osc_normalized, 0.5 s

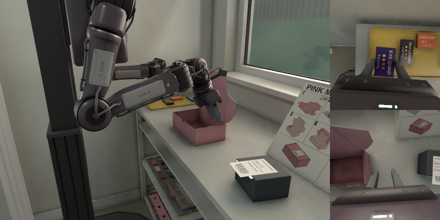R 417 -200 152, 43 -1 -90, 0 -100 1, 35. L 399 454 76, 2 35 -94, 100 -6 0, 57. Base. Camera -40 -933 477, 31 89 -32, 94 -34 -3

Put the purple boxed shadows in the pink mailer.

[0.000, 0.000, 0.000, 0.000, 0.000, 0.000, 0.36, 0.060, -0.681, 0.123, -0.009, 0.002, -0.481, 0.02, 0.000, 0.000, 0.000]
